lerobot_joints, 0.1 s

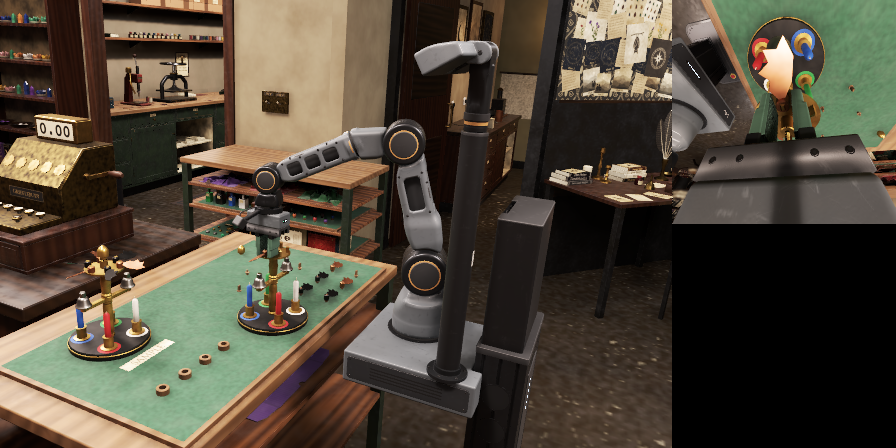R joints -18 7 108 2 64 -74, 436 126 218, 0 4 -100, 100 1 0, 20. Torso joints 526. Base. Camera -301 1276 731, 41 -86 -30, -90 -44 4
{"j1.pos": -17.6, "j2.pos": 7.0, "j3.pos": 108.2, "j4.pos": 2.2, "j5.pos": 64.1, "j6.pos": -74.0, "grip.pos": 22, "t1.pos": 525.7, "forward.pos": 0.0, "left.pos": 0.0, "turn_left.pos": 0.0}

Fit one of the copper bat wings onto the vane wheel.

{"j1.pos": -17.7, "j2.pos": 6.3, "j3.pos": 106.5, "j4.pos": 2.2, "j5.pos": 66.4, "j6.pos": -73.9, "grip.pos": 22, "t1.pos": 525.7, "forward.pos": 0.0, "left.pos": 0.0, "turn_left.pos": 0.0}
